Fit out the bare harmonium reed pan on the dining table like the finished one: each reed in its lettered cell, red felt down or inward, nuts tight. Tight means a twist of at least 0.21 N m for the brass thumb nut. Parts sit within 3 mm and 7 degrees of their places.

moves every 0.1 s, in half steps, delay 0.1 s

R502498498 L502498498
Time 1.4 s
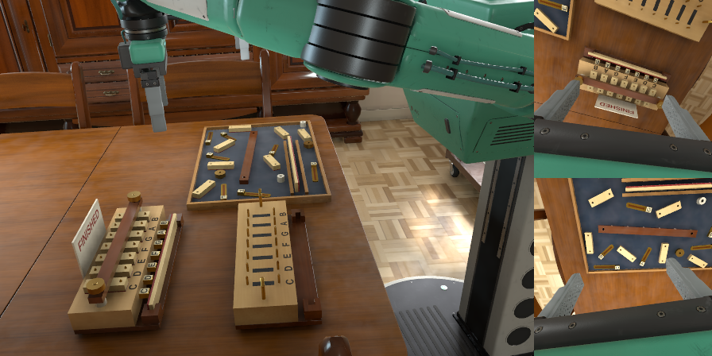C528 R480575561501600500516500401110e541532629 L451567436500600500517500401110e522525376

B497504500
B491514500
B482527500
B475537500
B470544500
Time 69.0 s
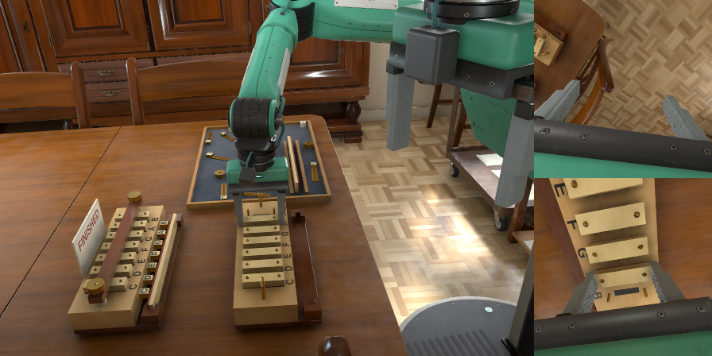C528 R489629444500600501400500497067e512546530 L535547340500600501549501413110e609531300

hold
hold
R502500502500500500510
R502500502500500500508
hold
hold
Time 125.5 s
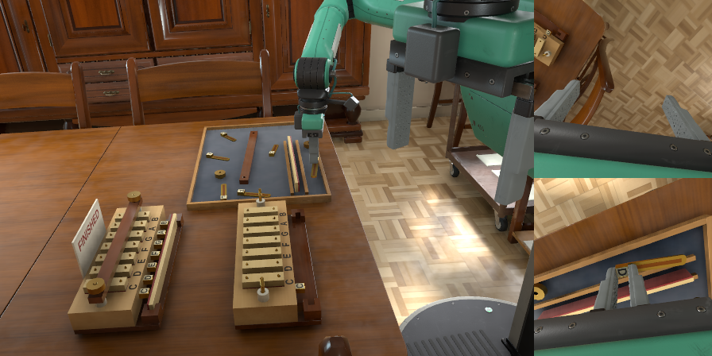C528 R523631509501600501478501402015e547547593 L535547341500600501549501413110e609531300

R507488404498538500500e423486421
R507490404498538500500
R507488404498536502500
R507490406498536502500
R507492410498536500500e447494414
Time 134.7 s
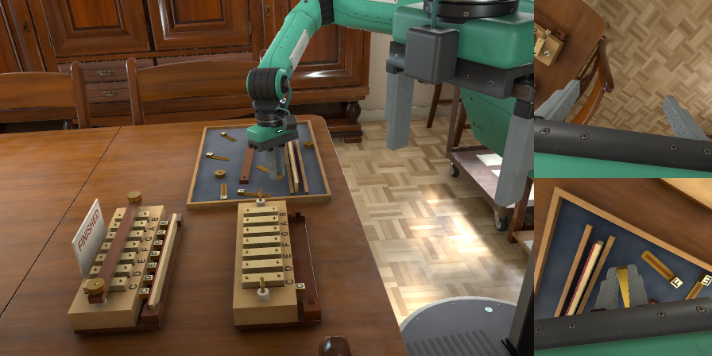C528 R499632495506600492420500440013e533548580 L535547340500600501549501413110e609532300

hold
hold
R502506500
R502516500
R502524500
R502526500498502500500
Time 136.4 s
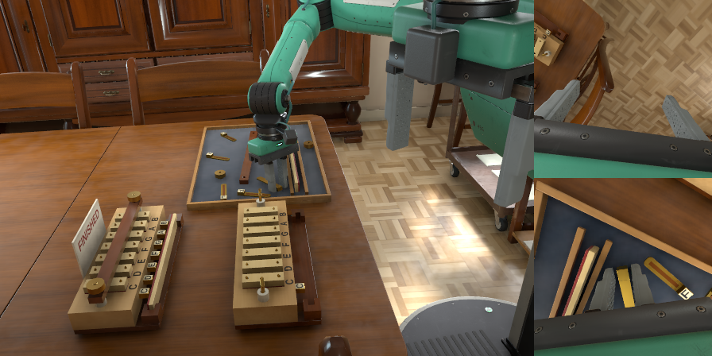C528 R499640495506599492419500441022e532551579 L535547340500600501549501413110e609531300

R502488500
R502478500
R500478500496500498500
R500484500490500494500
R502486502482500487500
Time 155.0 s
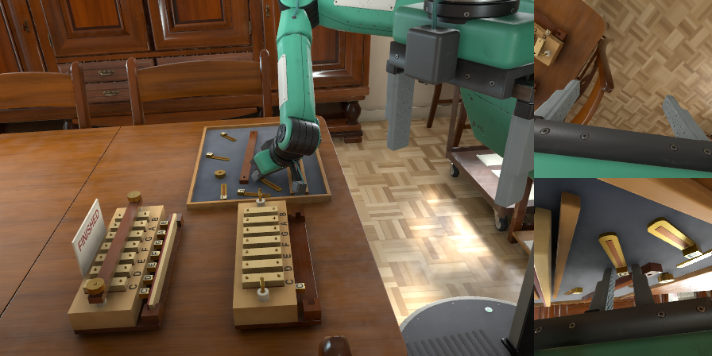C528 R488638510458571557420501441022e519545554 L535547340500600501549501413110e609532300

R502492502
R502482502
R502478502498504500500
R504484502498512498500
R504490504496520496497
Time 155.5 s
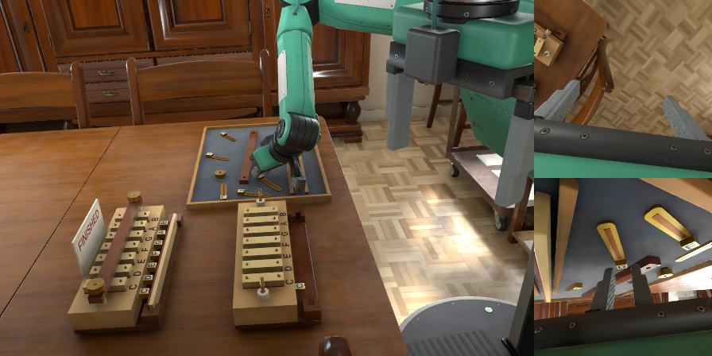C528 R488635510459571557419500441022e519544555 L535547340500600501549501413110e609532300

R504494504492530496500
R506496504492536498500
R508496504492538498500
R508496504490536496500
R506498504490536496500
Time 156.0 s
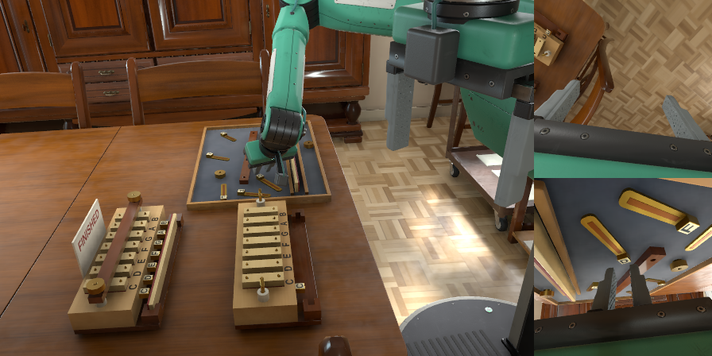C528 R489634511481576562405500470019e519546556 L535547340500600501549501413110e609532300

R506498502490536498500e500508502
R506496502490538500500
R506496502490538500500
R506498502492536500500
R504498502492536502500
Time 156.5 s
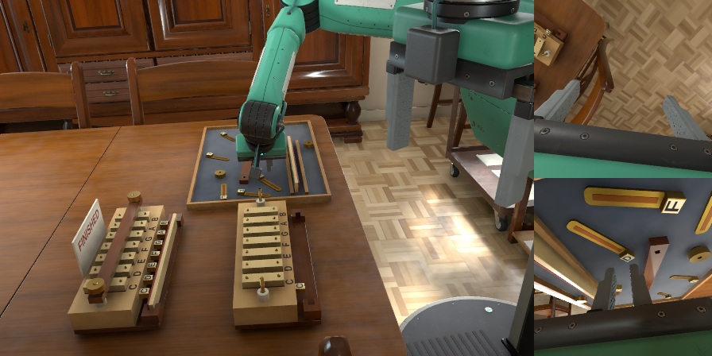C528 R490633511503582557400501504019e520548558 L535547340500600501549501413110e609532300

R504498500490536502500
R506496500490536502500
R504496500492536504500
R504498500492538504500
R504498500490538504500
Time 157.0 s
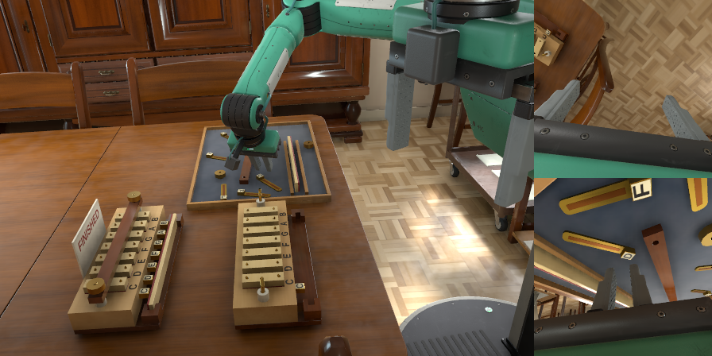C528 R491633511518586548406500535019e521550561 L535547340500600501549501413110e609532300

R502496500490536506500e508500514
R502496500492536506500
R502496498494536506500
R502496498494538506500
R502498500492538506500
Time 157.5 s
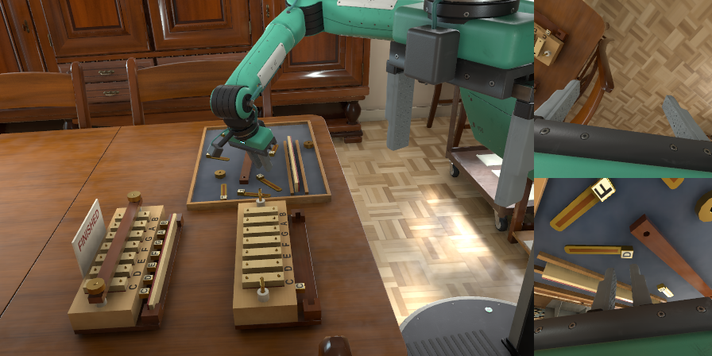C528 R492632510528591531426500568019e524551567 L535547340500600501549501413110e609532300

R502498498492536508500
R500496500494536508500
R500496498496536508500
R500496498496538508500
R500496498496538508500
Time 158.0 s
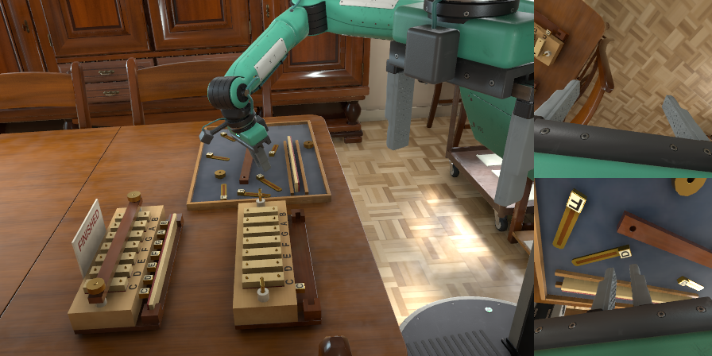C528 R491632509530594516454500589019e528552573 L535547340500600501549501413110e609532300

R498496500496536508500
R498496500498536510500
R498496500498536510500e511496516
R498496500498536510500
R498496500500538508500
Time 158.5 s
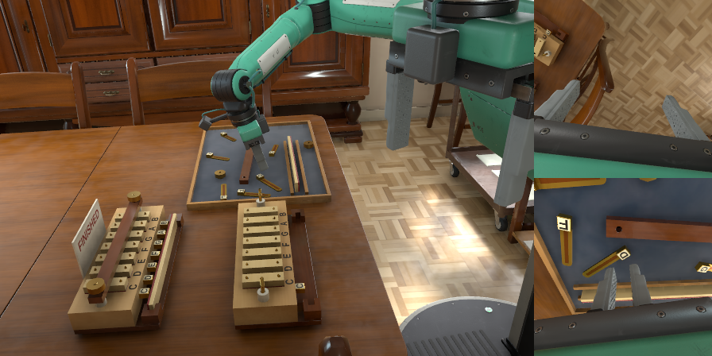C528 R491631509526596505484500599019e531552577 L535547340500600501549501413110e609531299

R498498502500538508500
R498496502500536510500
R498496502502536510500
R498494502502538508500
R498496502502536508500e508492508
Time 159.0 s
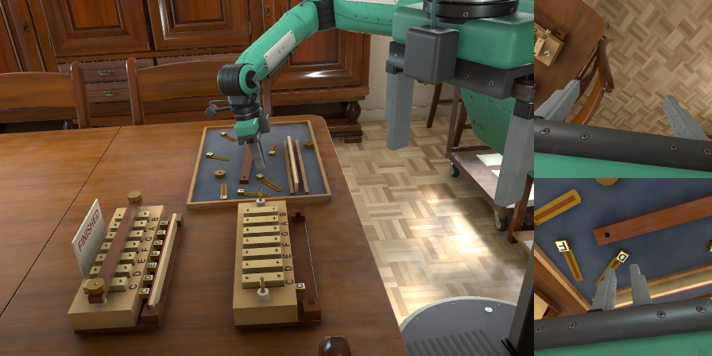C528 R489631509517599497523499597019e535552583 L535547340500600501549501413110e610531299

R498496502504536510500
R498496502504538508500
R498494502504538508500
R498496504504536508500
R498496504506536508500
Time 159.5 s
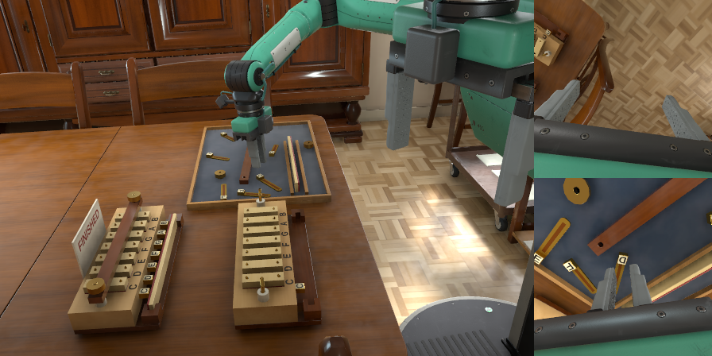C528 R488630510508600496553499585019e537550584 L535547340500600501549501413110e609531299

R498498504506536506500
R498498502506532504500
R500498502506526504500
R500498502504518504500e494492492
R502500502502512502500
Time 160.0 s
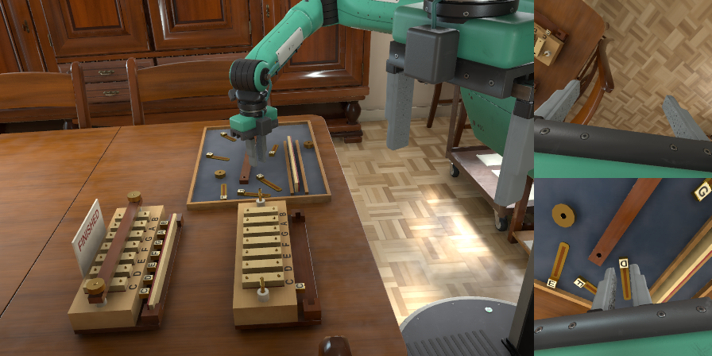C528 R488630510502600500576499565019e537550585 L535547340500600501549501413110e609531299

hold
hold
hold
R502510502
R502522502500502500500
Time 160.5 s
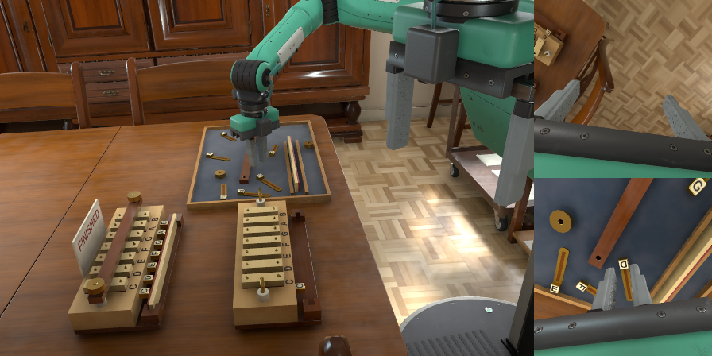C528 R488630510501600501580499561019e537549584 L535547340500600501549501413110e609532300

R502530500
R502532500
R502530500498500502500
R502522502
R502514502
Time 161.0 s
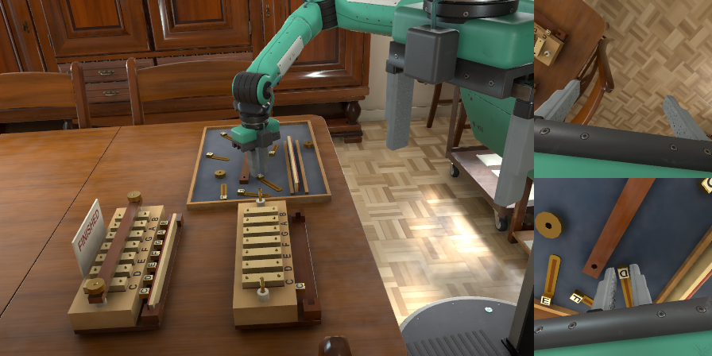C528 R488638510501600500580499560019e536552584 L535547340500600501549501413110e609532300

R502508500
hold
hold
R502498502500500500481
hold
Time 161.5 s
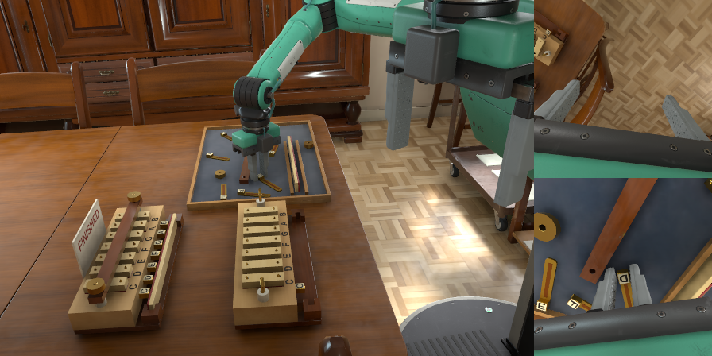C528 R488640510500600500580500560019e536553583 L535547340500600501549501413110e609532300

hold
R502498500
R502496500
R502484500
R502470500500498500500
R506460492500490500500
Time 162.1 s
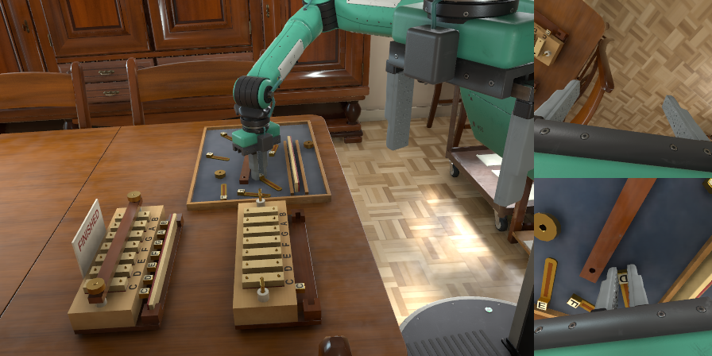C528 R488638511500600500580500560013e537552584 L535547340500600501549501413110e609532300

R511456482500480500500
R511464474500470500500e490480488
R513478468500464500500
R515488468500462500500
R515492468500462500500
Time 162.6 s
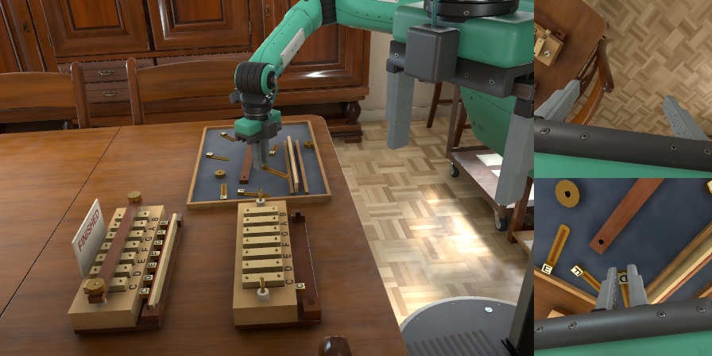C528 R490630505500600500566500575013e535548582 L535547340500600501549501413110e609531300

R515494468500462500500
R515496468500462502500
R515496468500462502500
R515494468500462500500
R515494468500462500500e483496475
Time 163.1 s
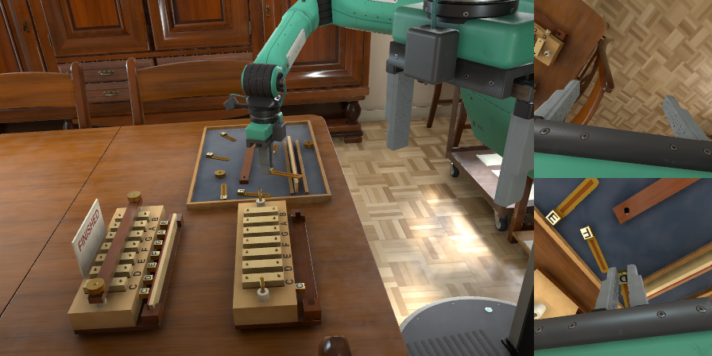C528 R494629496500600501531500595013e531548576 L535547340500600501549501413110e609531300

R515496468500462500500e483492473
R515496468500462500500
R515496468498462500500
R515496468498462500500
R515496468500462500500
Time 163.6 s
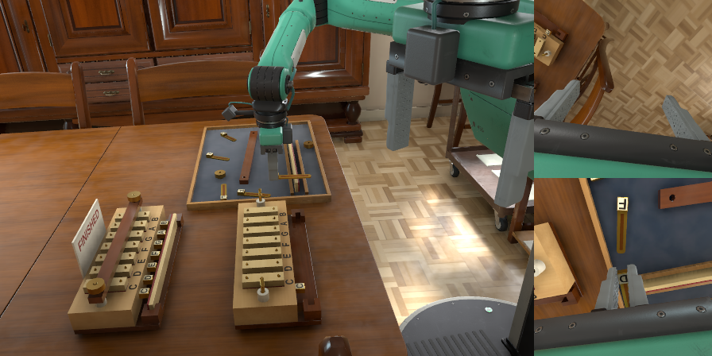C528 R497628487500600500499500600013e528547572 L535547340500600501549501413110e609532300

R515496468500462500500
R515496468500464500500
R513496470500464502500
R513494470500462502500
R515494468498462500500e487494474
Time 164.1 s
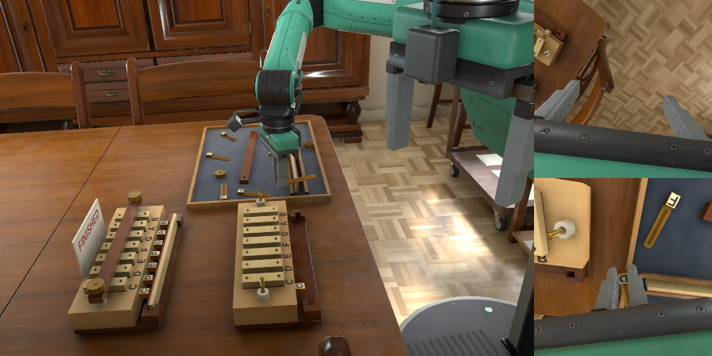C528 R501627479500600500464500593013e524547565 L535547340500600501549501413110e609532300

R515496468498462500500
R515496468500462500500
R515496468500462500500
R515496470500462500500
R515496470500462500500
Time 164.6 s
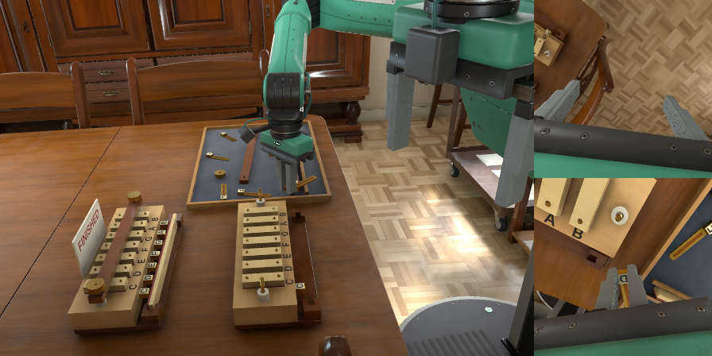C528 R504627470500600500433500574013e520546558 L535547340500600501549501413110e609532300

R515496468500462500500
R515496468500462500500
R515496470500462500500
R515496468498462500500
R515496468498464500500e491494470
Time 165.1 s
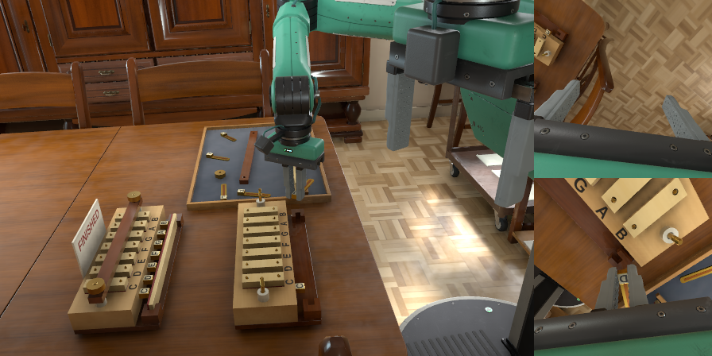C528 R508626461500600500411500545013e517547550 L535547340500600501549501413110e609532300

R515496470500462500500e491492468
R515494470500462500500e491498470
R515494468500462500500
R515496468500462502500
R515496470500462502500
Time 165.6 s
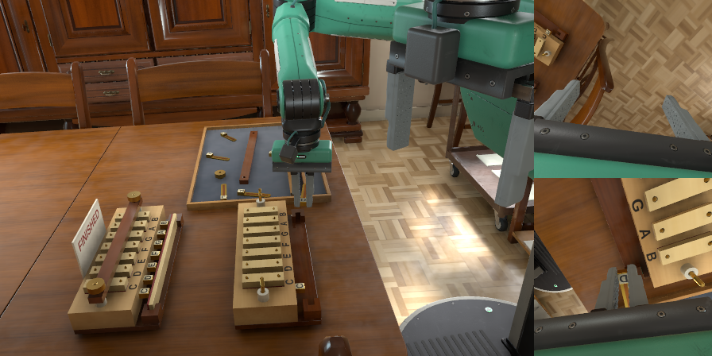C528 R512625451500600500400500507013e514546540 L535547340500600501549501413110e609531300

R515496470500462500500
R515496470500462500500
R515496470500464500500
R515494470500464500500
R515496468500462500500
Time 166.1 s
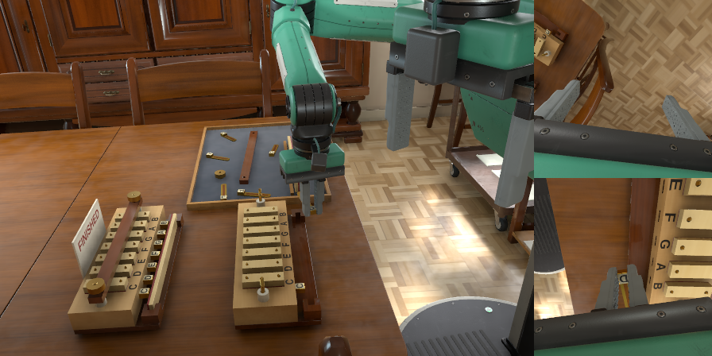C528 R515624443500600500403500475013e513546533 L535548340500600501549501413110e609531300

R513496468498462500500
R515496470498462500500
R515494470500462500500
R515494470500462500500
R515496468500462500500
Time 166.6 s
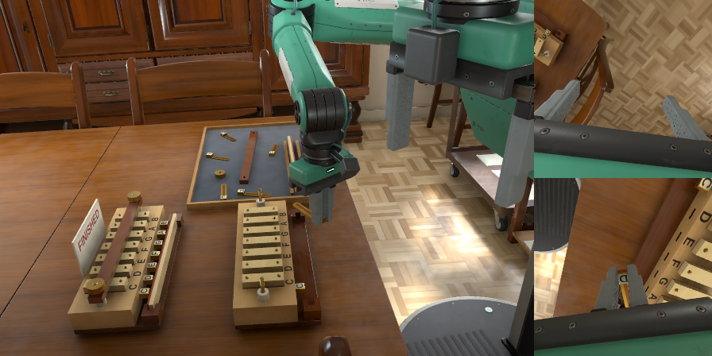C528 R519624434501600500419500442013e512547524 L535547340500600501549501413110e609531300

R515496470500462500500
R515496470500462502500
R513496470500462502500e501494462
R515496468500462500500e501496464
R515494470500462500500
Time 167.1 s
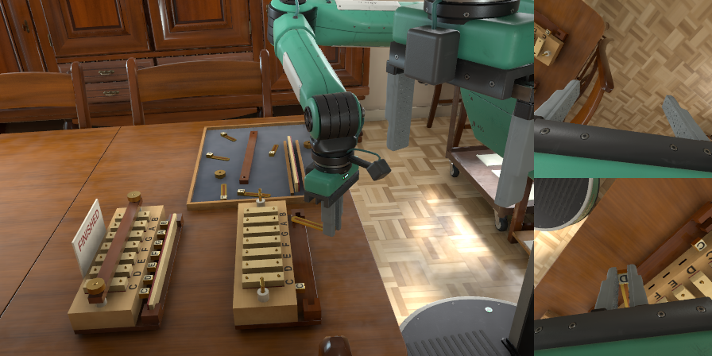C528 R522623424500600500448500415013e512547513 L535548340500600501549501413110e609532300

R515494470500462500500
R515496470500462500500
R515498470500464500500
R515500470500464500500
R513502470498464500500
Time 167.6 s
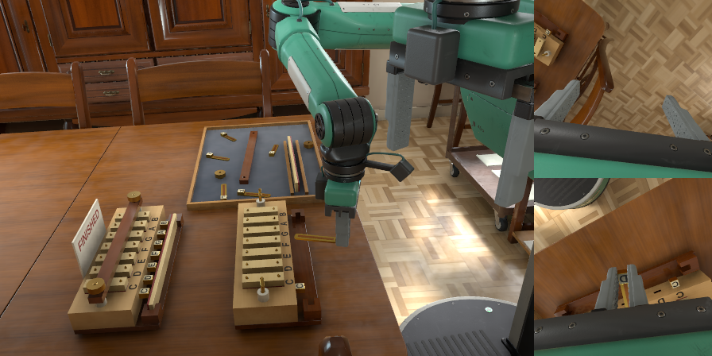C528 R526622416501600501477501403013e512548506 L535547340500600501549501413110e609531300

R511504476498470502500
R508506486500480502500
R506504494500490500500
hold
hold
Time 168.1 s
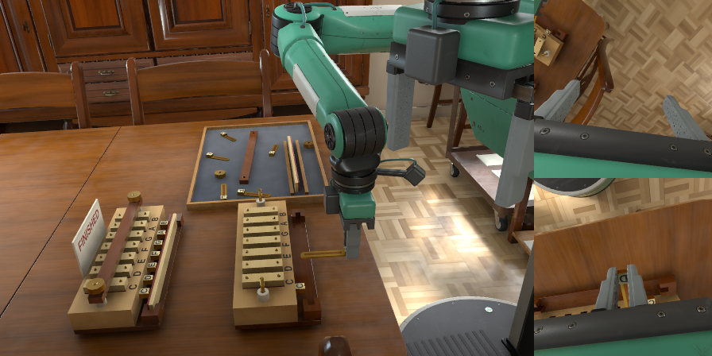C528 R528624411500600501501501400013e513549500 L535547340500600501549501413110e609531300

hold
R502500502
R502504500500498500500
hold
hold
hold
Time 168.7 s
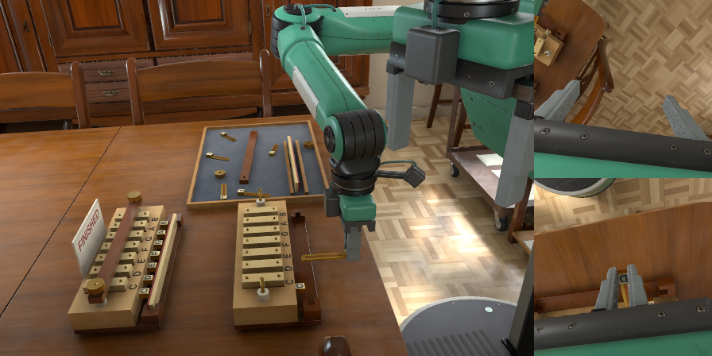C528 R528625410501600501502501400013e513550500 L535547340500600501549501413110e609531300

R502512502
R502528502500498500500
R500536502
R498534502
R492526502500500502500
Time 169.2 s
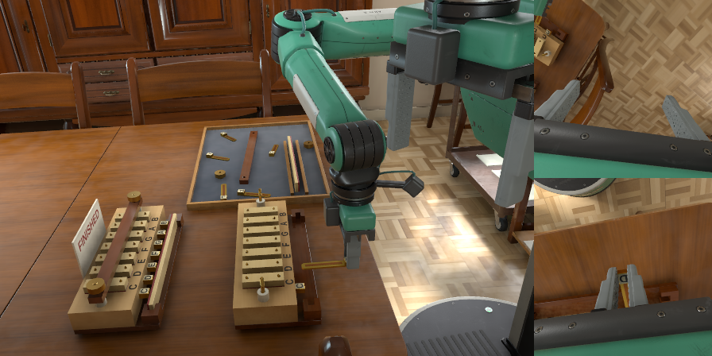C528 R528630410501600501503501400013e513553499 L535547340500600501549501413110e609531300

R484516501
R478506501
R470500501
R460496503
R450496500
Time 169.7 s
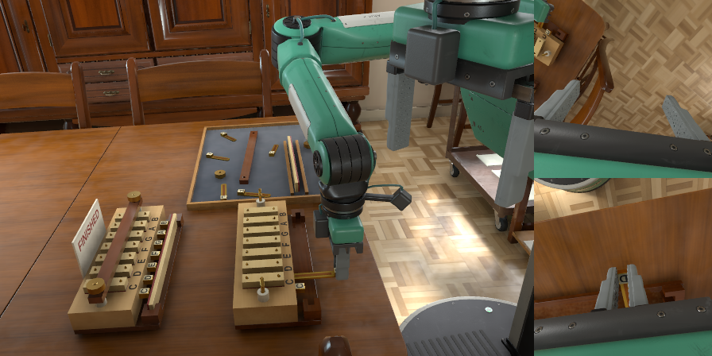C528 R523635410500600501503501400013e513556499 L535547340500600501549501413110e609531300

R446498500
R446498500
R456498501
R472498501
R484498501
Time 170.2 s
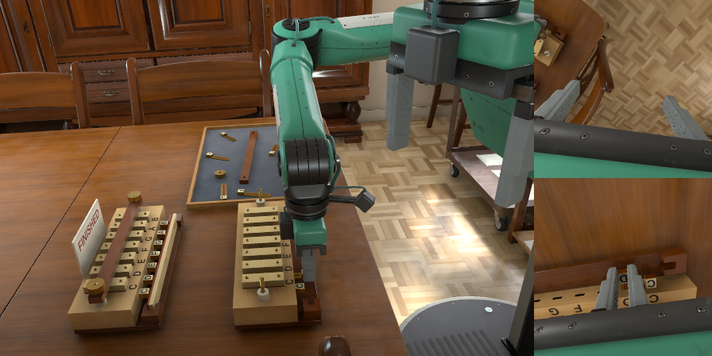C528 R509634410500600501503501400013e513557500 L535547340500600501549501413110e609531300

R490498502
hold
hold
R500498502500500500510
R500498502500500500507
